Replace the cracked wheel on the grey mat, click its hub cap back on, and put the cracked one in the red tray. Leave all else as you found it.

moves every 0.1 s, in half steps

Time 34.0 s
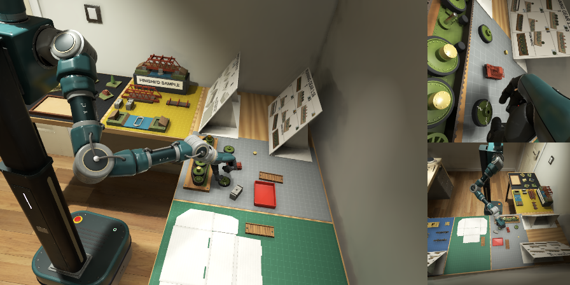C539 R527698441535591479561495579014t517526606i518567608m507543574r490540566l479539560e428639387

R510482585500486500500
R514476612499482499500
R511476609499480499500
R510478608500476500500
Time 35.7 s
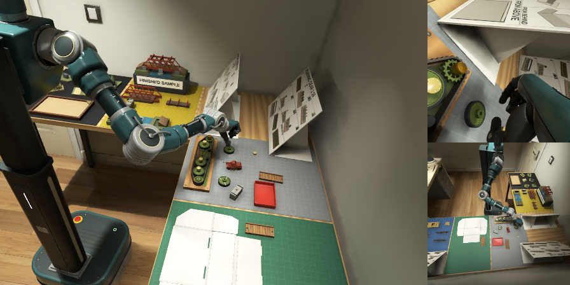C539 R533694490542591495523495597014t517526606i517567608m507543574r490540566l479539560e458635406

hold
hold
R497520497
R497540494
R497548494
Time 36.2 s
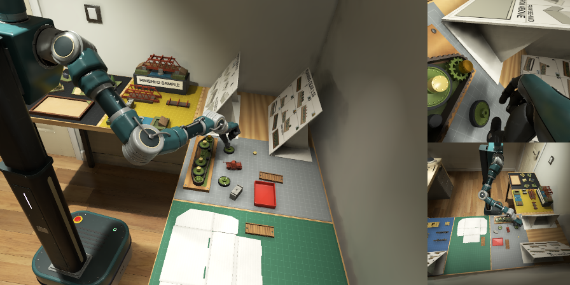C539 R533698490542591495523495597014t517526606i517567608m507543574r490540566l479539560e458636407

R499540499
R497530500
R497518500
R497506500
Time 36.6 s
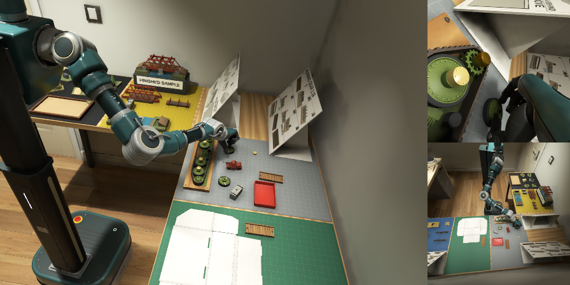C539 R533705489542591495523495597014t517526606i517567608m507543574r490540566l479539560e457639408

R497502500
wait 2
Rt501505501i500495500
hold
Rt501504500i500495500
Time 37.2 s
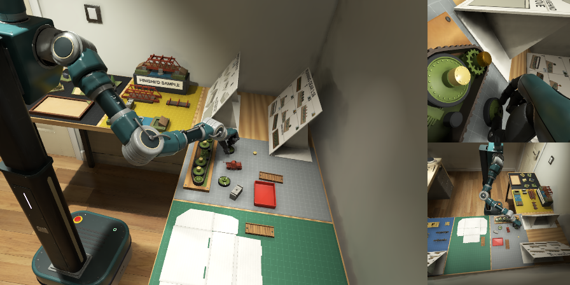C539 R533705489542591495523495597009t516530606i518564608m507543574r490540566l479539560e457639409

Rt501502500i501495500
Ri501495500
Rt501497500i501495500
Rt501499500i500499500
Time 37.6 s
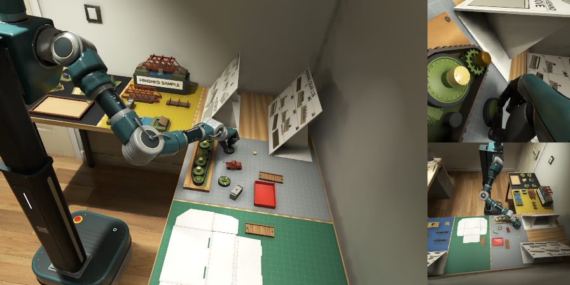C539 R533705490542591495523495597006t517530606i519559608m507543574r490540566l479539560e457639409

Rt501502499i500498499m500500499l500500499
Rt501506498i501496497m500500497r500500497l500500498
Rt501506498i501495497l501500497
Ri501494497m500500497r500500497
